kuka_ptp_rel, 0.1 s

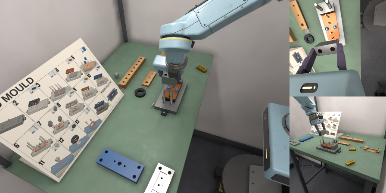R joints -10 29 10 95 -48 77 -81, 557 86 158, 1 -34 -94, -100 -2 -1, 56. Torso joints 515. Camera 440 576 570, 33 -62 -71, -91 -41 -6

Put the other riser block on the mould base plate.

PTP_REL {A1 -0.61, A2 0.57, A3 0.09, A4 0.05, A5 -0.05, A6 -0.39, A7 1.08}
GRIP(45.9)
